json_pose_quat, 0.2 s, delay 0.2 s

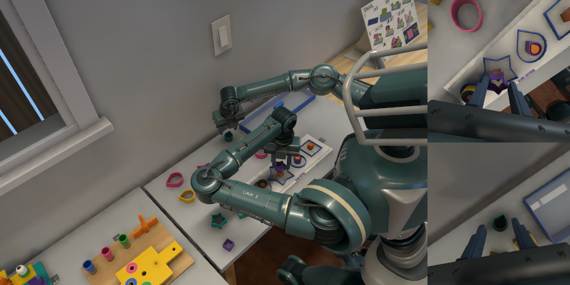R 599 53 60, 27 -11 -96, -37 -93 1, 49. L 327 55 70, -1 0 -100, -82 -58 0, 37. Base. Camera -140 649 963, 57 -40 -71, -66 -75 -10
{"right": {"position": [0.599, 0.053, 0.060], "rotation": [0.030, 0.972, -0.184, 0.146], "gripper": 0.049}, "left": {"position": [0.327, 0.055, 0.070], "rotation": [0.000, 0.888, -0.460, -0.003], "gripper": 0.037}, "base": [0.000, 0.000, 0.000]}

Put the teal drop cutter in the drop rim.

{"right": {"position": [0.599, 0.053, 0.052], "rotation": [0.029, 0.973, -0.177, 0.147]}, "left": {"position": [0.326, 0.054, 0.066], "rotation": [0.002, 0.887, -0.462, -0.003], "gripper": 0.033}}
